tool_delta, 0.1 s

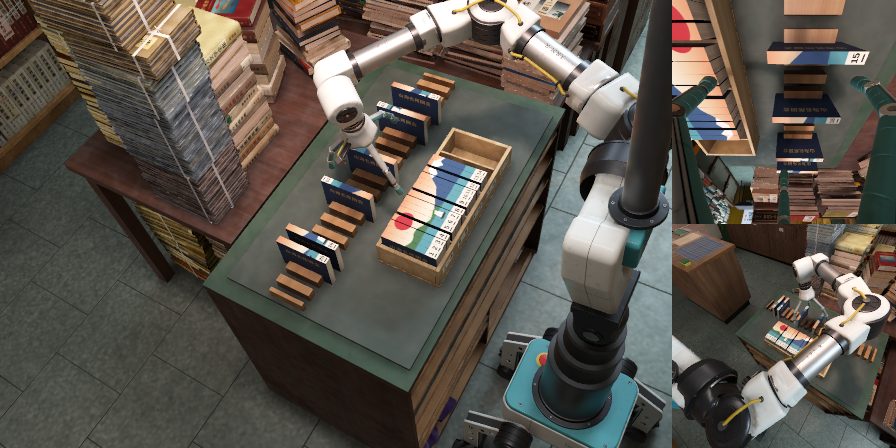R -88 1240 1051, 16 96 24, -49 -14 86, 175, tips 0 -110 191, 95 55 191, -94 55 191. Base. Camera 1397, -12 81 57, 99 15 0

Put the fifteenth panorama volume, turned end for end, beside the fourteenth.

R545518498499501500500t500500500i501500500m500500501 B500500500
